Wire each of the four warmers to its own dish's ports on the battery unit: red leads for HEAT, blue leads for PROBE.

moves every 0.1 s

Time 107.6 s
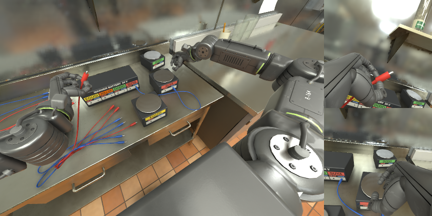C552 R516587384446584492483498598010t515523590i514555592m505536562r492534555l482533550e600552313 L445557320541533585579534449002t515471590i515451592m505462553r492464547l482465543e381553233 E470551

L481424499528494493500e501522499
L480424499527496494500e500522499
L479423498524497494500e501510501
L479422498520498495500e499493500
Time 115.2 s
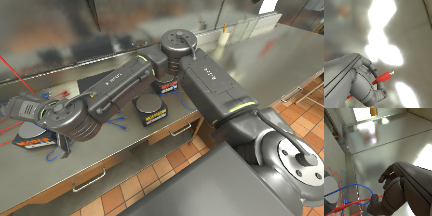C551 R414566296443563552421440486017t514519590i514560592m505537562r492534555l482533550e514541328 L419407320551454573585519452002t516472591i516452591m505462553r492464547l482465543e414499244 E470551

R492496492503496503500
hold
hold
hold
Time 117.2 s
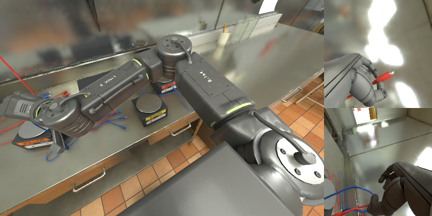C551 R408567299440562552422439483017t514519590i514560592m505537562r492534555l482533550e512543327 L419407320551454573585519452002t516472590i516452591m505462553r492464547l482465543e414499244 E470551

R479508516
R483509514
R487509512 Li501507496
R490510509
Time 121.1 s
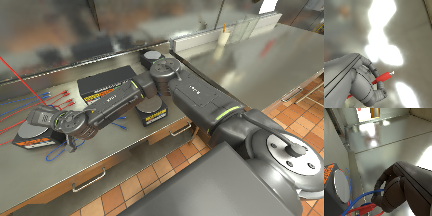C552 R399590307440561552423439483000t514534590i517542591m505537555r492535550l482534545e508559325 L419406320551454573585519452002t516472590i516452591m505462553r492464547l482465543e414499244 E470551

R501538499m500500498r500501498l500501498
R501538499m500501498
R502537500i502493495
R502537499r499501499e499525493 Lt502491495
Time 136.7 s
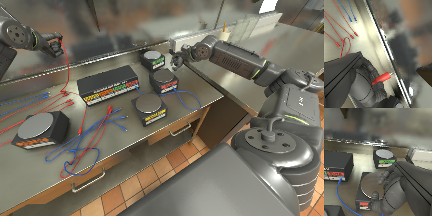C552 R516587383446584493483497598010t514524590i515555591m505536563r492534555l482532550e600560312 L403550376540517590567427484002t515472591i515451592m505463553r491464547l481465543e400552261 E470551

Lt500496498
hold
hold
hold
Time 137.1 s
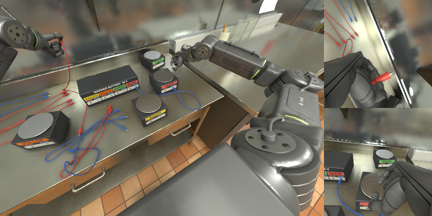C552 R516587383446584493483497598010t514524590i515555591m505536563r492534555l482532550e600560312 L403550376540517590567427484002t515472590i516451591m505463554r491464548l482465544e400552261 E470551

hold
L499498498
hold
hold
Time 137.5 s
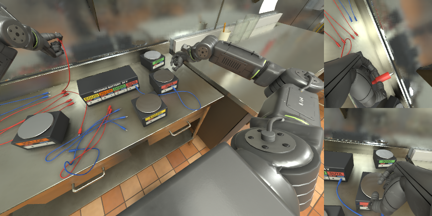C552 R516587383446584493483497598010t514524590i515555591m505536563r492534555l482532550e600560312 L403550376540517590567427484002t515472590i516451591m505463554r491464548l482465544e400552262 E470551

hold
hold
L499514492497500501500
L499530486494499502500
L499550478490498503500e488519487
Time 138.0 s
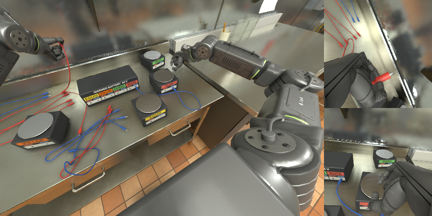C552 R516587383446584493483497598010t514524590i515555591m505536563r492534555l482532550e600560312 L402556374539521590568428487002t515472590i516451591m505463554r491464548l482465544e399553260 E470551

R499499498 L499563473487498504500e486521482
L499570467484497504500t501496498i500504498e486520482
L499571463481497504500t501495498i500505498
L499563456476496505500t502494498i501506498m500500499r500500499
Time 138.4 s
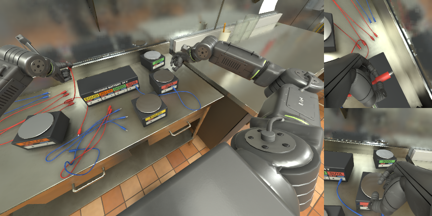C552 R516587383446584493483497598010t514524590i515555591m505536563r492534555l482532550e600560312 L402578364534538586571430502002t515472590i515451591m505463554r491464548l482465544e394560254 E470551

L499551449472496506500t501493497i501507497l500500499e489499485
L499537442468495506500e489481488
L498527440466495506500t501492496i502508495r500499499e490464490
Re498500502 L498523445469495504500e494458494
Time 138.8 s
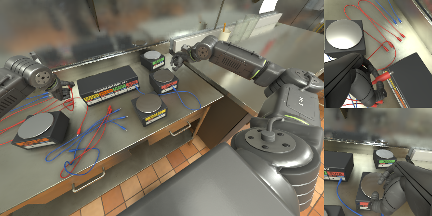C552 R516587383446584493483497598010t514524590i515555591m505536563r492534555l482532550e600560312 L402591347527565571575440527002t515471590i516451591m505463553r492464547l482465543e390557250 E470551

L497522455475496503500e498462498
L497516470483497502500t501492497i500509496e500473498
hold
hold
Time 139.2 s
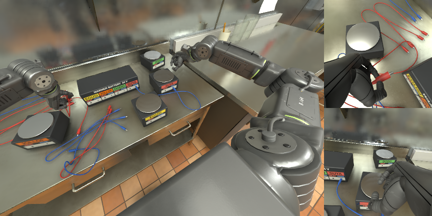C552 R516587383446584493483497598010t514524590i515555591m505536563r492534555l482532550e600560312 L401597338523577559575447539002t515471590i515451592m505463553r492464547l482465543e389547248 E470551

L499500497t501493497i501507496
Lt501496498i501505497
Lt501497499i501504498
Lm500500501r500501501l500500501
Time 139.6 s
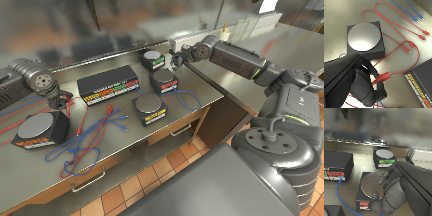C552 R516587383446584493483497598010t514524590i515555591m505536563r492534555l482532550e600560312 L401597337523578558575448540002t515472590i515451592m505463553r492464547l482465543e390547248 E470551

hold
L500500499
L501500499
hold
hold
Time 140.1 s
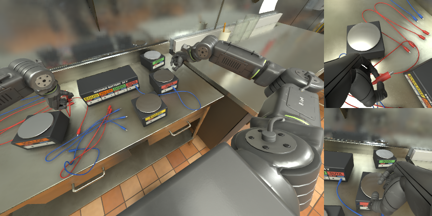C552 R516587383446584493483497598010t514524590i515555591m505536563r492534555l482532550e600560312 L401597337523578558575448540003t516472590i515451592m505463554r492465548l482465544e390547249 E470551

L500499499
hold
hold
hold
B501495500
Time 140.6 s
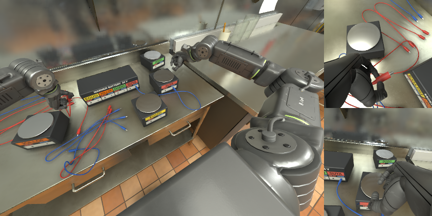C552 R516587383446584493483497598010t514524590i515555591m505536563r492534555l482532550e600560312 L401597338523578558575448540003t516472590i515451592m505463554r492465548l482465544e390547249 E470551

B503486500
B505475500
B507465500
B509457499
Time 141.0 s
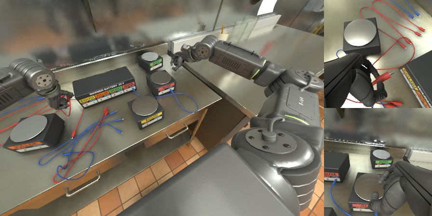C551 R516587384446584493483497598010t514524590i515555591m505536563r492534555l482532550e601560314 L401597338523578558575448540003t516472590i515451592m505463554r492465548l482465544e391547250 E470551

B510450499
B511444500
B512441500
B513439499
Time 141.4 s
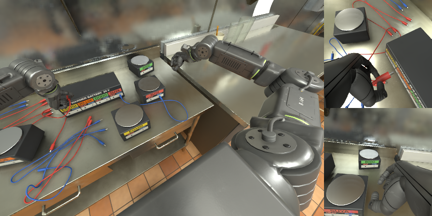C551 R516587383446584493483497598010t514524590i515555591m505536563r492534555l482532550e602560315 L401597338523578558575448540003t516472590i515451592m505463554r492465548l482465544e393547251 E470551

B513439499
B512441500
B511446500
B510451500
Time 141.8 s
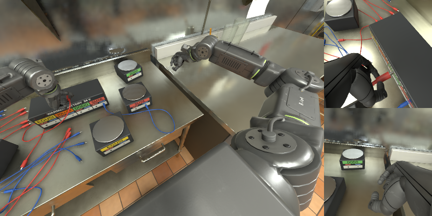C552 R516587383446584493483497598010t514524590i515555591m505536563r492534555l482532550e599560312 L401597337523578558576448540003t516472590i515451592m505463554r492465548l482465544e389547248 E470551

B509458500
B507467500
B505477499
B503487499
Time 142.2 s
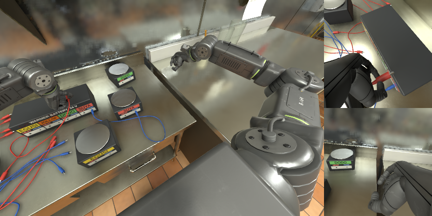C552 R515587383446584493483497598010t514524590i515555591m505536563r492534555l482532550e598560311 L400597337523578558576448540003t516472590i515451592m505463554r492465548l482465544e389547247 E470551

hold
hold
hold
hold
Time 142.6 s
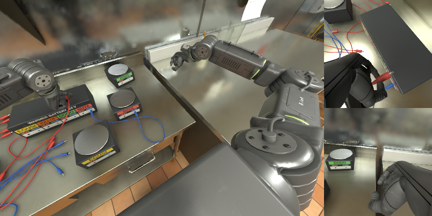C551 R516587383446584493483497598010t514524590i515555591m505536563r492534555l482532550e600560313 L401597337523578558575448540003t516472590i515451592m505463554r492465548l482465544e390547249 E470551

hold
hold
hold
hold
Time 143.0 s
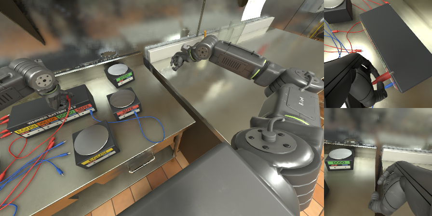C552 R516587383446584493483497598010t514524590i515555591m505536563r492534555l482532550e599560312 L401597337523578558576448540003t516472590i515451592m505463554r492465548l482465544e390547249 E470551

hold
hold
hold
L501513491496499500500e502496503
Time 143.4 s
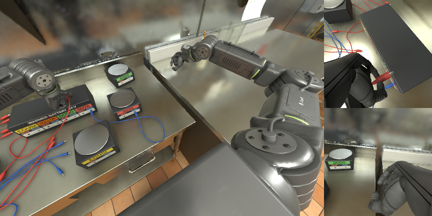C552 R516587383446584493483497598010t514524590i515555591m505536563r492534555l482532550e600560312 L401597338523578558575448540003t516472590i515451592m505463554r492465548l482465544e390547249 E470551

L501530484492499501500e503495504
L501552482491498501500e505499507
L500567485493498500500t500495498i501505497r500500501e506511510
L500572490495499500500i501506497r500499500
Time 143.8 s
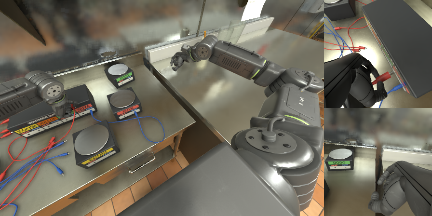C552 R516587383446584493483497598010t514524590i515555591m505536563r492534555l482532550e600560313 L401610333521583552575452545003t516472590i515451592m505463554r492465548l482465544e391547250 E470551

L500570494t500494498m500500499
L500559496499500500500t500493497i501507496r500499499l500500499
L500545497t501492497i502508496
L500528497t501491496i502509495
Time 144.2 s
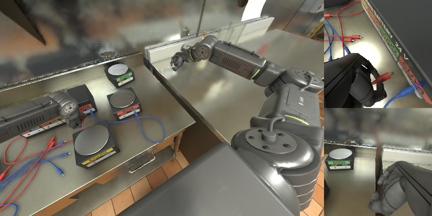C552 R516587383446584493483497598010t514524590i515555591m505536563r492534555l482532550e600560312 L401630332521584550575453547002t515472590i516452592m505463553r492464548l481465543e393556253 E470551

hold
Lt501493497i500507496r500500499
L500501499t501496498i500505497
Lt501496499i500504498
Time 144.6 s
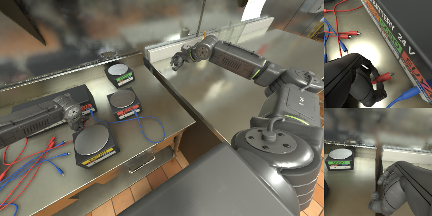C552 R516587383446584493483497598010t514524590i515555591m505536563r492534555l482532550e600560312 L401634332521584550575453547002t515472590i516452592m505463553r492464547l481465543e393558253 E470551

Lm500500501r500501501l501500501
L499499499
L498499503500499500500
L496498506499498499500
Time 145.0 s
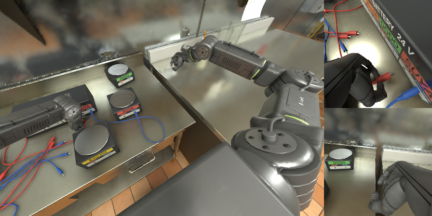C552 R516587383446584493483497598010t514524590i515555591m505536563r492534555l482532550e600560312 L401634332521584550575453547003t515472591i516452592m505463554r492465548l482465544e393558254 E470551

L495498510499497499500
L494498510
L496499507
L498499504500499500500
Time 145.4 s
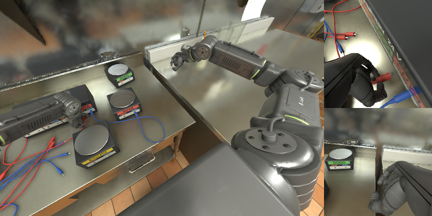C552 R516587383446584493483497598010t514524590i515555591m505536563r492534555l482532550e600560312 L400634336521584550573453549003t515472591i516452592m505463554r492465548l482465544e396559256 E470551

hold
hold
hold
hold
L499499499501500501500t501494497i500505497
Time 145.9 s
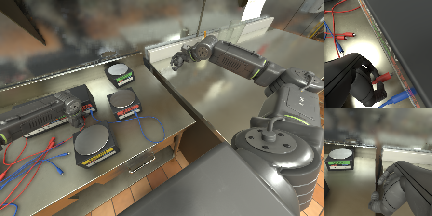C552 R516587383446584493483497598010t514524590i515555591m505536563r492534555l482532550e600560312 L399634336520584550573453550003t515472591i516452592m505463554r492465548l482465544e396559257 E470551

L498499500502500501500
L497499501m500500499r500499499l500500499
L497500502e503497503
L497500502e504498505
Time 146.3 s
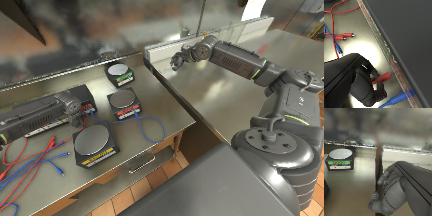C552 R516587383446584493483497598010t514524590i515555591m505536563r492534555l482532550e600560312 L399634337520584551573453549002t515472590i515451591m505463553r492464547l482465543e396559257 E470551

L497499503e504499504
hold
Lt502494498i501506497
Lt502493497i501507496
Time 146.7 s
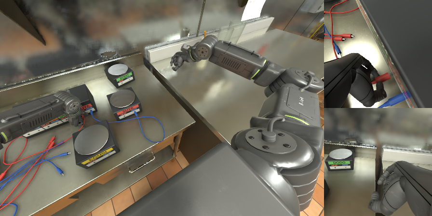C551 R516587383446584493483497598010t514524590i515555591m505536563r492534555l482532550e599560313 L398634338520584551573453549002t514472590i515451591m505463553r492464547l482465543e397558258 E470551

Lt502491497i502508496
Lt502490496i502509495
Lt502489495i502510494
Lt503489495i502512494
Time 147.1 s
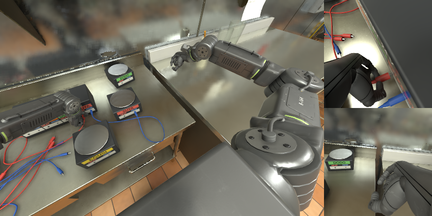C551 R516587384446584493483497598010t514524590i515555591m505536563r492534555l482532550e599560313 L398634338520584551573453549001t514471590i516451591m505463553r492464547l482465543e397558258 E470551

hold
L499500500500499500500t503487494i503513493
L499500500501498501500t504480488i504518487
L499500501502496501500t504479487i505519486
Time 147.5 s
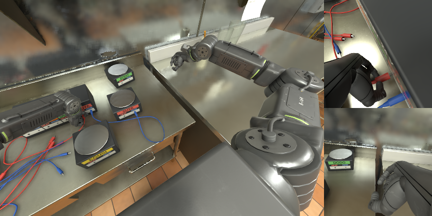C551 R516587384446584493483497598010t514524590i515555591m505536563r492534555l482532550e599560313 L398634338519584551573453549001t514471590i515452591m505463553r492464547l482465543e397559258 E470551

L499500502i505520486
L498500503501497500500
L497499504
L497499505
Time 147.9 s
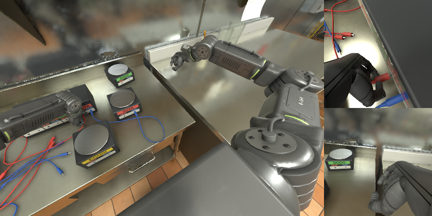C551 R516587384446584493483497598010t514524590i515555591m505536563r492534555l482532550e599560313 L398634339517583553572453551001t514470590i515452591m505463553r492464547l482465543e397559259 E470551

hold
hold
hold
hold
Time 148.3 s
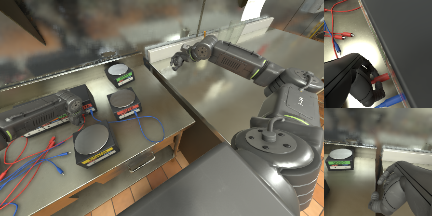C551 R516587384446584493483497598010t514524590i515555591m505536563r492534555l482532550e599560313 L398634340517583553572453551000t513470590i515452591m505463553r492464547l482465543e398559260 E470551

L499499500t504488494i503512493
L499499499t500499500i500502500
L499499498t500501500i500499500
Lt500502500
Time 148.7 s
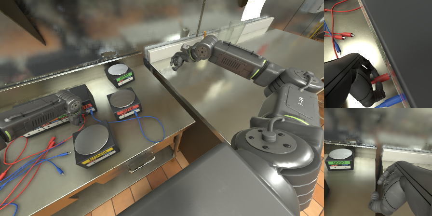C551 R516587384446584493483497598010t514524590i515555591m505536563r492534555l482532550e599560313 L398634339517583553572453551002t512471590i515450592m505463553r492464547l482465543e398559259 E470551

L502500495i500499499
L504499492500501500500
L505499490502504501500t500501500
L506498491504508502500
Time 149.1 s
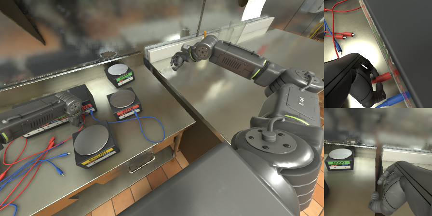C552 R516587383446584493483497598010t514524590i515555591m505536563r492534555l482532550e600560312 L399634338517583553572453550004t513473590i515449592m505463553r492464547l482465543e396558257 E470551

hold
L502498496502505501500t500499500
Lt501499500i500499500m500501503r500500501l500501501
Lm500501504r500500503
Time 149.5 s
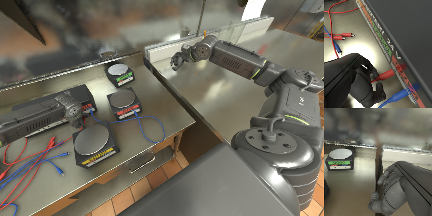C552 R516587383446584493483497598010t514524590i515555591m505536563r492534555l482532550e600560312 L400633336519582554576453544004t513473590i515449591m505463554r492464547l482465543e395558255 E470551

L500499499
Lm500500502l500500501
Lt501498500i500503500m500500506r500502506l501501506
L500500498t501496500i501505500
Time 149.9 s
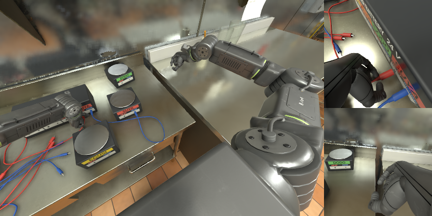C552 R516587383446584493483497598010t514524590i515555591m505536563r492534555l482532550e600560312 L400633336519582554576453544004t514472590i515448591m505464557r492464550l482466544e394558255 E470551

L500501498
Lt500497501i500505500l500500502
Lt500498501i500501500
L499500499t500500499i500502499
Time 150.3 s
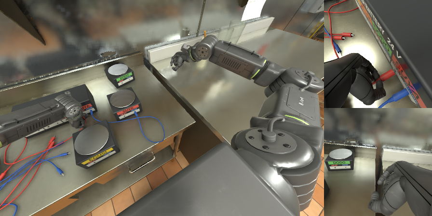C552 R516587383446584493483497598010t514524590i515555591m505536563r492534555l482532550e600560312 L400633336519582554576453544000t514469591i515452592m505464562r492466555l482467550e395558255 E470551

Lt501495496i501507496m500500498r500500498l500500498
Lt501491494i502511494m500500497
Lr500500497
L499498502m500500497l501500498
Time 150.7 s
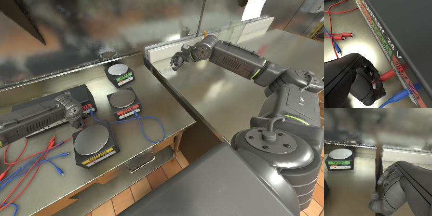C552 R516587383446584493483497598010t514524590i515555591m505536563r492534555l482532550e600560313 L400634336519582554576453544000t515468589i517454591m505464560r492466553l482467548e394558255 E470551

L498497506t501491496r500500498
L496497509m500500497r500500498l501500498
L495498511r499500498l500500498
hold
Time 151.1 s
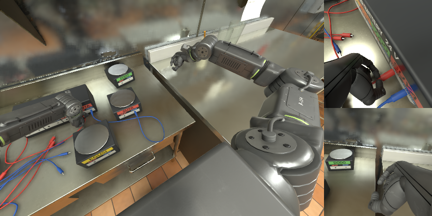C551 R516587384446584493483497598010t514524590i515555591m505536563r492534555l482532550e599560314 L399633338519582554576453544000t515468590i517454592m505464557r492466551l483467546e395559257 E470551

Li501510494m500500497r500500498l500500498
L498498503
L501498499
L501498497m500499499r500499498l500499499
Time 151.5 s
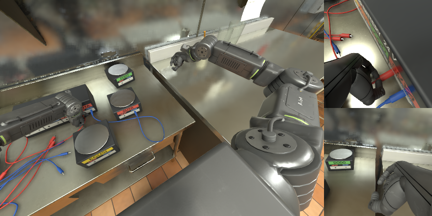C551 R515587384446584493483497598010t514524590i515555591m505536563r492534555l482532550e599560314 L399633339519582554576453544000t514467589i516454591m505464554r492466549l482467544e395559257 E470551

hold
hold
hold
hold
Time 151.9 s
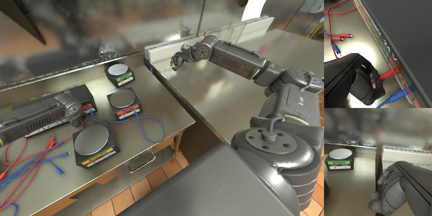C552 R516587383446584493483497598010t514524590i515555591m505536563r492534555l482532550e600560312 L399633337519582554576453544000t514467590i516454591m505463553r492465548l482466543e395558255 E470551

L501499499
Lm500499499r499499499l500499500
Lt501494497i502507496m500500501r499499501
Lt500502500i500499499m500500502r500500503l500500502
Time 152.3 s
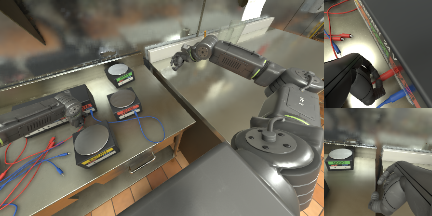C552 R516587383446584493483497598010t514524590i515555591m505536563r492534555l482532550e600560312 L400633337519582554576453544000t515467590i516454592m505462553r491465547l482465543e395558256 E470551

Lt500508502i499493500m500500507r500501507l501502506
Lt499510502i498491500r500501504l500501504
Lt499508500i498492500m500500505
Lt500503499i499496500m500501504r500500502l500500501
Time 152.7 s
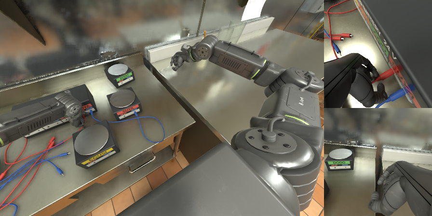C552 R516587383446584493483497598010t514524590i515555591m505536563r492534555l482532550e600560312 L400633338519582554576453544008t515475591i515446592m505462559r491466553l482467548e395558256 E470551

Li500499500l501501502
Li500501500
Lr500500501l500500501
L499499499
L499496497
